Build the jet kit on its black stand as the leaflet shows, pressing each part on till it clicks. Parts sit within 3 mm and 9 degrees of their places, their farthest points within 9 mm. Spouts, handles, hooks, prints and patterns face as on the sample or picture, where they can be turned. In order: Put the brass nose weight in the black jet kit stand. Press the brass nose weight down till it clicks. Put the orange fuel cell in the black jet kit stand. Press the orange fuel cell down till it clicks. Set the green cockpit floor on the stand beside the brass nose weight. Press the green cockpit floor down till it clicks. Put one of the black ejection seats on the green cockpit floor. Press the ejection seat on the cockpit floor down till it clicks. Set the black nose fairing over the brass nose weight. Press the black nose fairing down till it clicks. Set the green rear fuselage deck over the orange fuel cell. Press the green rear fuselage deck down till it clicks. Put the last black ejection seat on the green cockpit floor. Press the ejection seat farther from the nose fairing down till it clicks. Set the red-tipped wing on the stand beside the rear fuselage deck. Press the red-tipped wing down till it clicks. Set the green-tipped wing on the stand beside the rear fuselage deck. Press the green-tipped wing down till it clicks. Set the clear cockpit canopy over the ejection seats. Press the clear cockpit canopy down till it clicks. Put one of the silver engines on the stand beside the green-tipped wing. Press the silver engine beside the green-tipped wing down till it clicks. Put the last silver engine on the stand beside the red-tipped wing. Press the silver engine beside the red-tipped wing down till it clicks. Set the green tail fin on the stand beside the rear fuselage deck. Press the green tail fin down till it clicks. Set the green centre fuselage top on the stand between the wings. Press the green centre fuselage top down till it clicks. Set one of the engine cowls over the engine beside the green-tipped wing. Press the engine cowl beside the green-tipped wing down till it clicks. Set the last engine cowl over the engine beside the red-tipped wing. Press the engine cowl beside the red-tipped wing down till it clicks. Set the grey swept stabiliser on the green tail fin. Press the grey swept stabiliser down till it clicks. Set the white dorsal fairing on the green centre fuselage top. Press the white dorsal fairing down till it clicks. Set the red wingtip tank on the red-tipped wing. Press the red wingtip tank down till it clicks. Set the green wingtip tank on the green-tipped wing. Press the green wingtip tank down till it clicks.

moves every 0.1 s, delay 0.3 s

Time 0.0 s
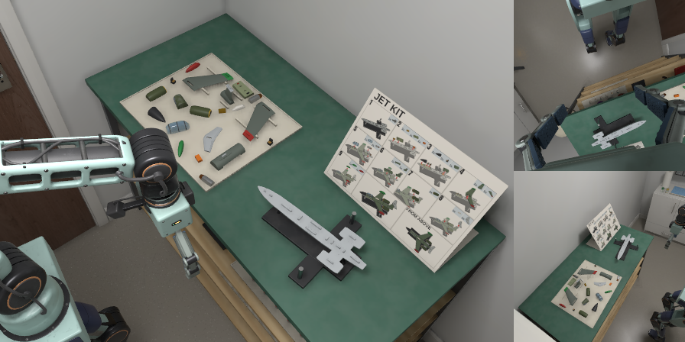C553 R457719367500600500447500585138e377632339

hold
R500497500
R500490500e500491500
R500482500e500482500
R500477500e500478500
R500475500e499479499
R500477500e500480500
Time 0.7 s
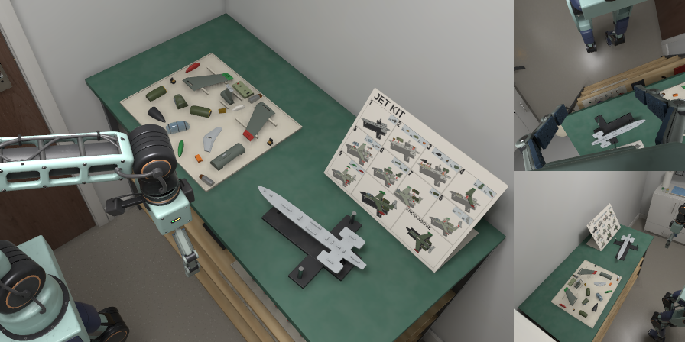C553 R457715367500600500447500585138e376630339

R500482500e500480501
R500488500e501480501
R500495500e501488501
hold
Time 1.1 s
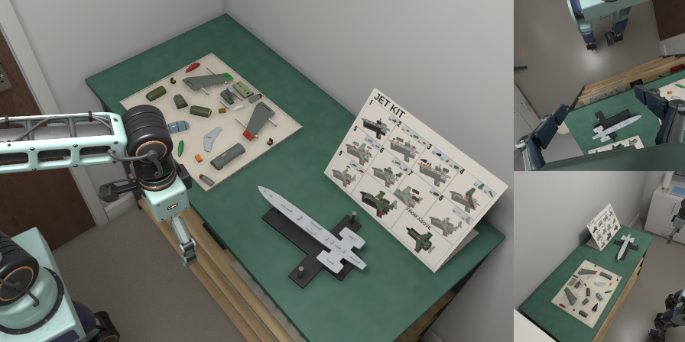C553 R457705367500600500447500585138e376621339

hold
hold
hold
B501501500
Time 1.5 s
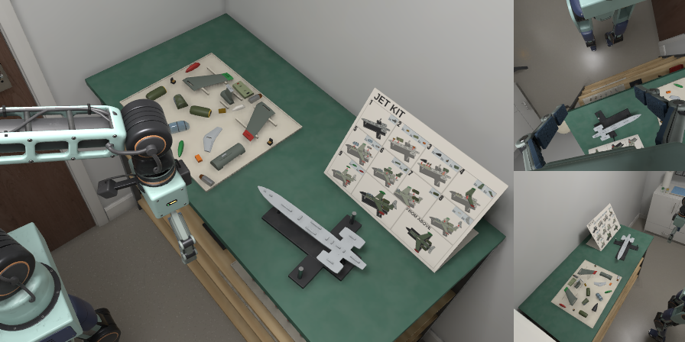C553 R457703367500600500447500585138e377616339

B506504502
B514510505
B524518508
B532524510
B538528513
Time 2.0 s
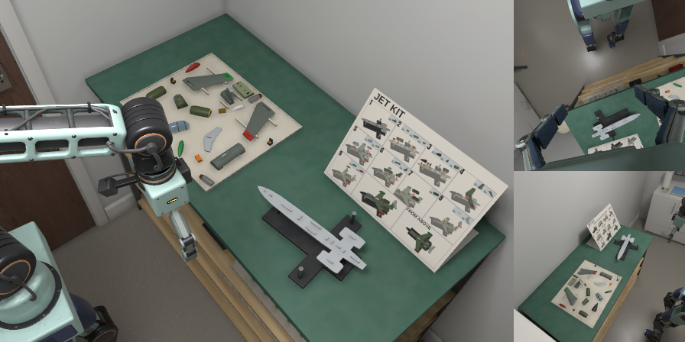C553 R458703369500600501447500585138e377616340

B543532515
B546534515
B547535515
B546534515
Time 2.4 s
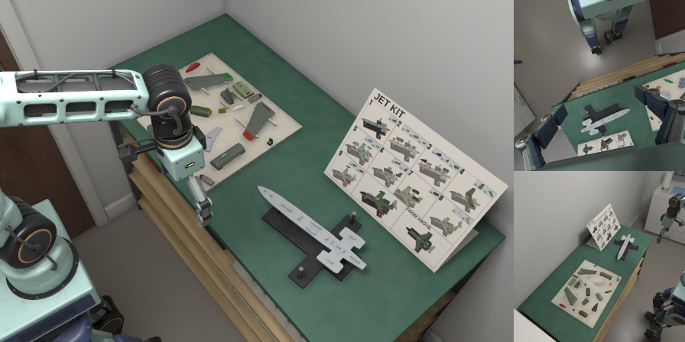C553 R464703389500600500444500583138e383616355

B543532515
B540529514
B534525511
B525519508
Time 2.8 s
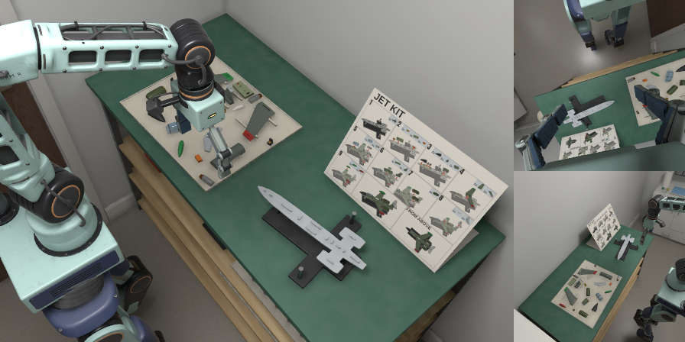C553 R471703417500600500440500580138e392616379

B516513506
B508506503
hold
hold
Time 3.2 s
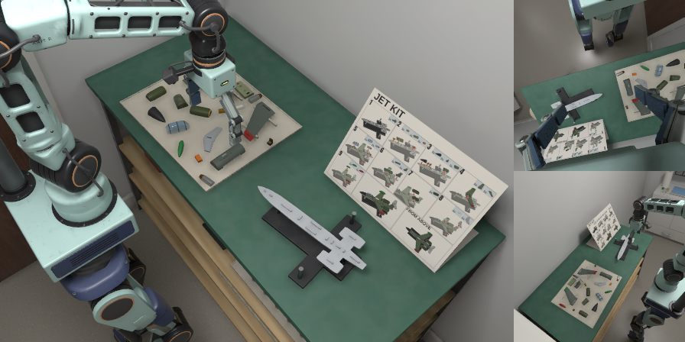C553 R475703436500600500437500578138e397616397

hold
hold
hold
hold
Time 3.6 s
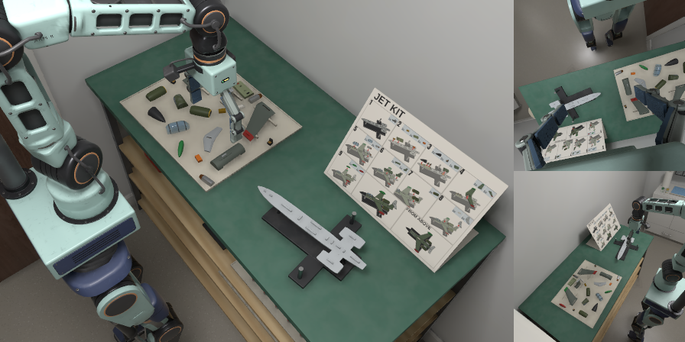C553 R475703437500600500437500578138e398616400

R501501507498499498500
R502503517496498496500
R502506528494497494500
R503508536492496492500
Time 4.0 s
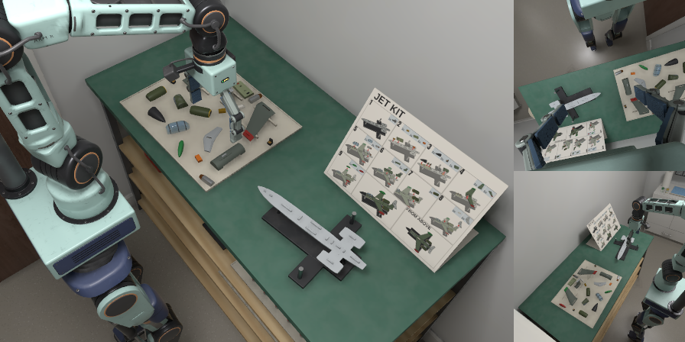C553 R475703437500600500437500578138e398616400

R504510545489495491500
R505512552487495490500
R506515554487495489500
R506517554487496489500
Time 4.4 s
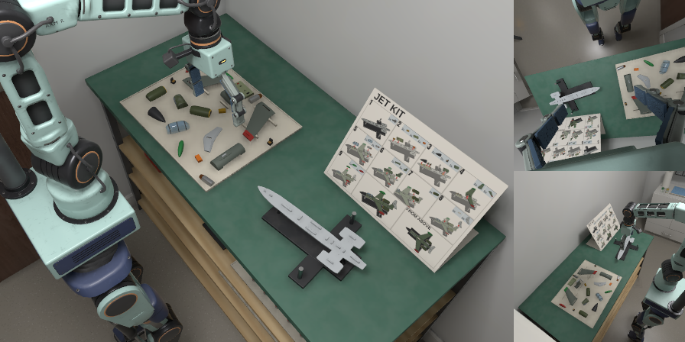C553 R476706450511599489434515574138e400615405

R506519554488497489500
R507522555490498489500
R507523553493499489500
R507525552496500490500
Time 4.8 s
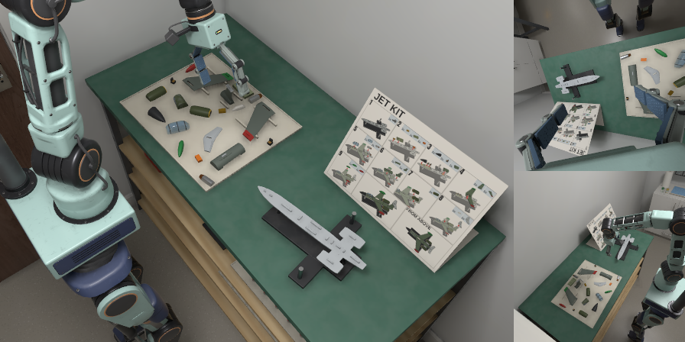C553 R479712473527592470434540564138e408617428

R507527551499502493500
R508529551502504496500
R508532550505504499500
R507533549507503502500
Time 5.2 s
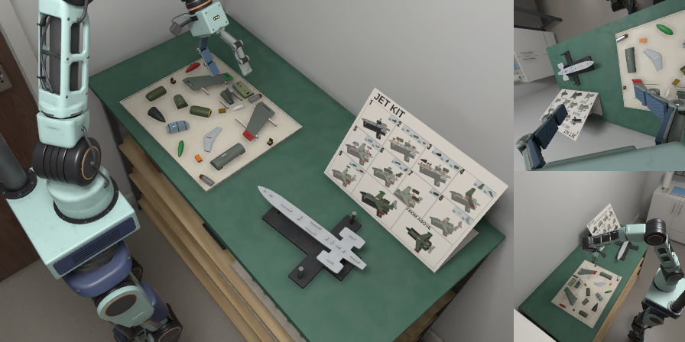C553 R482722497540583461441556559138e412627454

R507533548509501506500
R506534549510500509500
R506534548511500511500
R505533547512500513500
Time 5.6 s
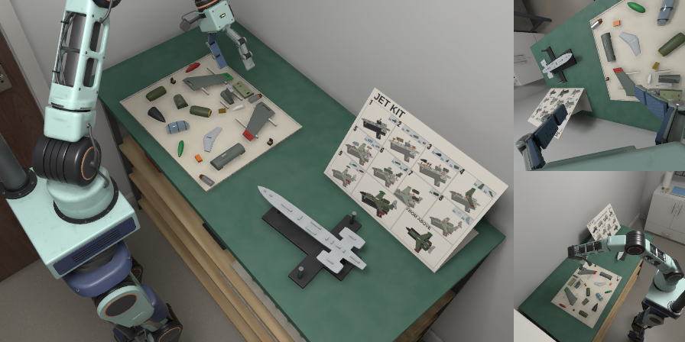C553 R484736519537585464445552565138e417642473

R503532547514500514500
R502531545515500514500
R501527539514500513500
R501522533513500511500
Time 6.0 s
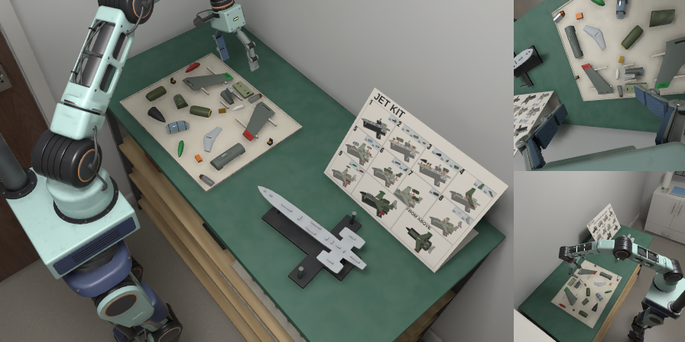C553 R486751540522595477438531572138e428658483

R501515524511500508500
R501509517508500506500
R502504509
R502502503502500501500
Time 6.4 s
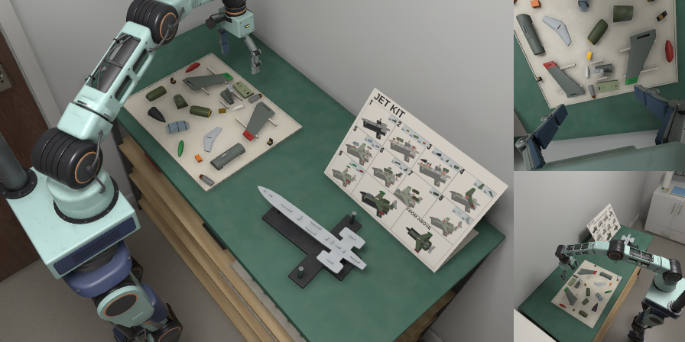C553 R486763556504600494435507576138e440674486

hold
hold
hold
hold
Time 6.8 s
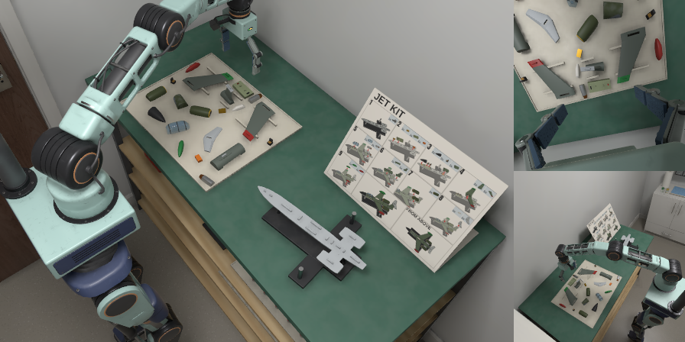C553 R486765559500600500435500576138e443678486

R499496499500501500460
R497494496500503501460
R489498486499506502460
R480506473498511502460
R471516462497520504460
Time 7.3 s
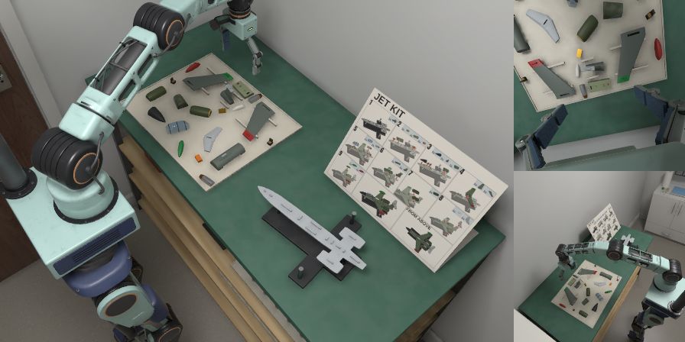C553 R486764559500600500435500576137e443677485

R467526456497526506460
R471537460497526507460
R478540470497522506460
R487534483498515504463
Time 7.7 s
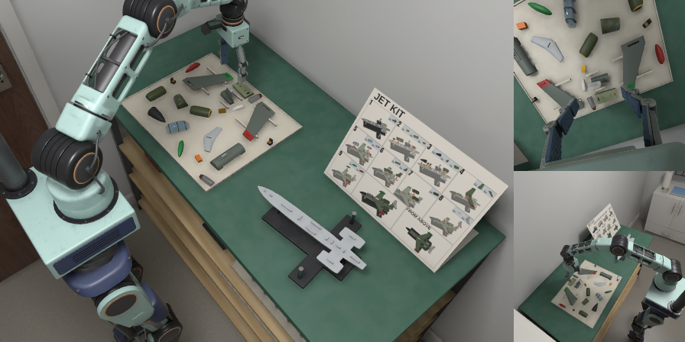C553 R478767549496600498450500587088e440664481

R494524493499508503500
R499513497
hold
R500500501500500500500
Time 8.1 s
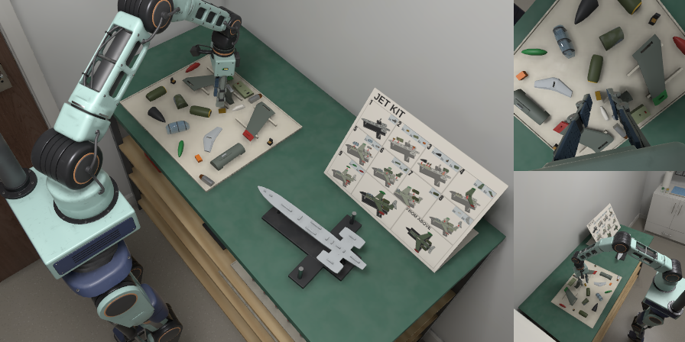C553 R468782536488599498481499598030e439660479

hold
hold
hold
R501504499
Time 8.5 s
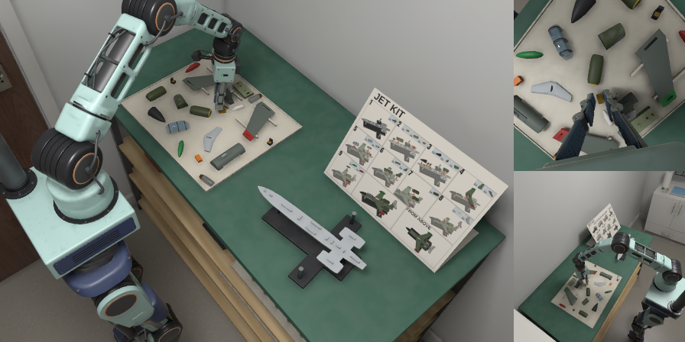C553 R468786535486599498484499599022e440663479

R502508498500501499500
R503512499
R502513500
R501510500
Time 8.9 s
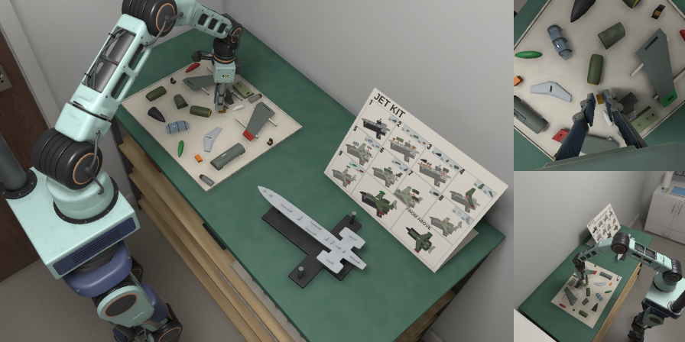C553 R468787535486599498484500599022e441663480

R500505500
R500502500
R500501500
hold
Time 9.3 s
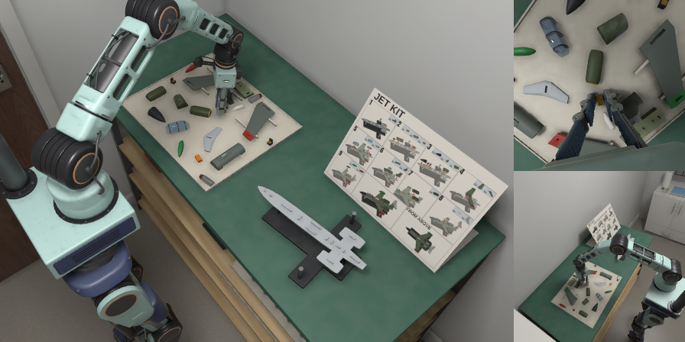C553 R469791535487599498484500599022e441666481

hold
R500500500500500500488
hold
hold
hold
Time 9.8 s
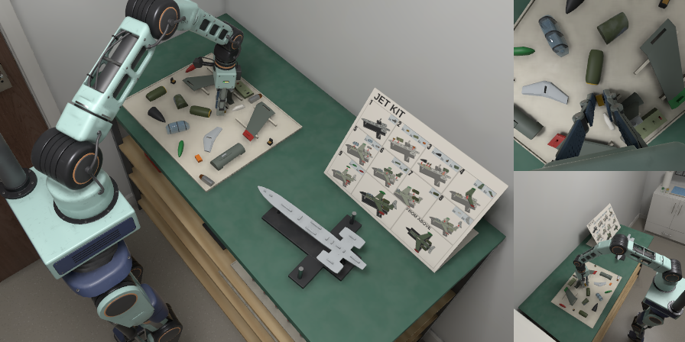C553 R469792535487599498484500599022e442666481

R500499500
R500497500
R500494500
R501487498500501500500
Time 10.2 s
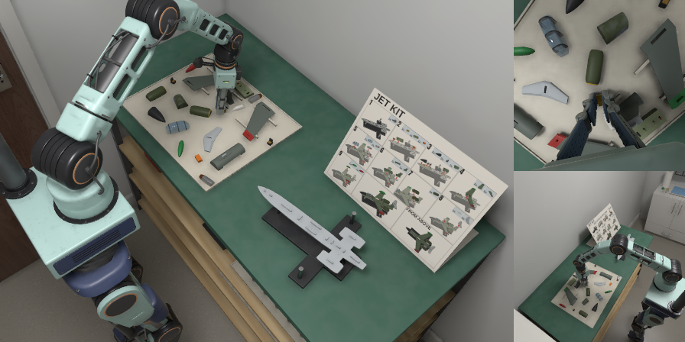C553 R469792535487599498484500599013e442666481

R503480493500503500500
R509475477499506500500
R516474460499509501500
R522477447500513501500
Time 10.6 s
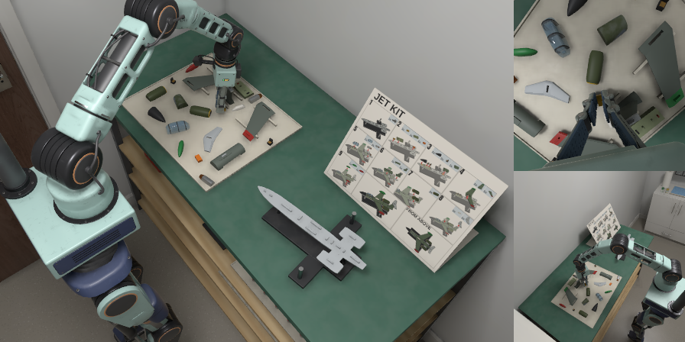C553 R469789535487599498485500599013e441664480

R525483441500516501500
R525487439499517500500
R526489439499519500500
R525491439499520500500
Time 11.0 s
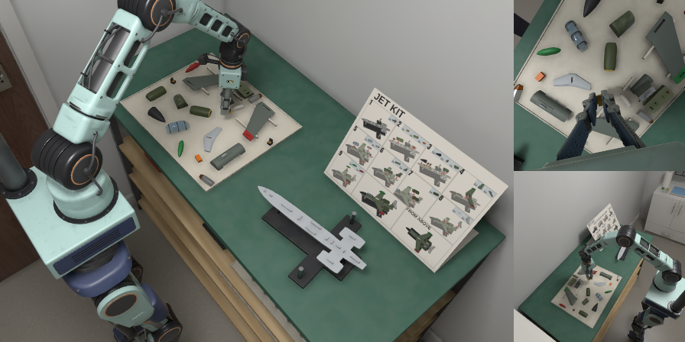C553 R475778519487599500499499600013e442651470

R526493437499520500500
R526494438500520500500
R526494438500520500500
R526495438499518500500
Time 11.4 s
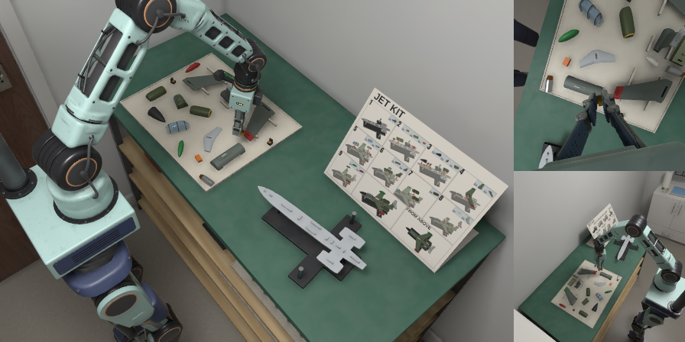C553 R486774492487599504527500596013e445642456

R525497439499516500500
R524499443499514500500
R521501450499511500500
R515505463499507500500e511505490
